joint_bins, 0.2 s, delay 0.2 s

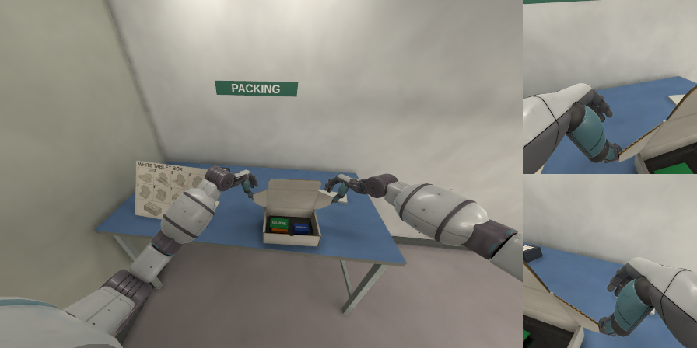R joints 77 41 -80 78 77 -31 32, 847 -117 965, 0 46 -89, 98 20 10, 60, tips 21 18 154, 30 98 154, 6 98 155. L joints 32 31 -13 101 33 -63 41, 765 255 969, 21 -41 -89, -96 -24 -11, 62, tips 21 -17 154, 30 -99 154, 6 -99 154. Torso joints 555. Base. Head 17 36. Camera 130 25 1552, 78 23 -58, 29 -96 0

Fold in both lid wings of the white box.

129 130 125 131 126 130 133 133 128 128 128 128 128 128 128 128 128 126 128 128 131 126 127 129 132 129 127 127 128 128 128 128 128 128 128 128 128 128 128 128
